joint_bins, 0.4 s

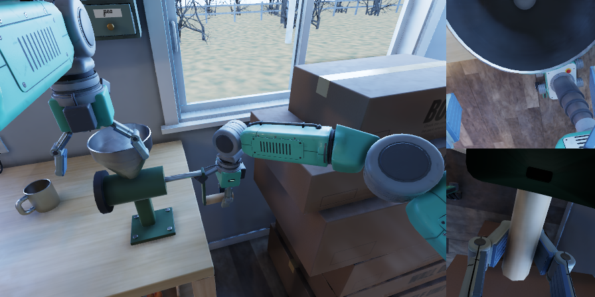R joints 114 -2 56 51 -47 -75 -45, 639 -17 947, 4 10 -99, 100 -5 4, 15. L joints 155 -3 5 62 0 -92 6, 545 231 1210, 0 0 -100, 0 -100 0, 116. Torso joints 220. Camera 156 132 1456, 80 -25 -54, -31 -95 -3

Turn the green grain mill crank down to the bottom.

118 126 140 113 135 99 125 0 128 128 128 128 128 128 128 255 128
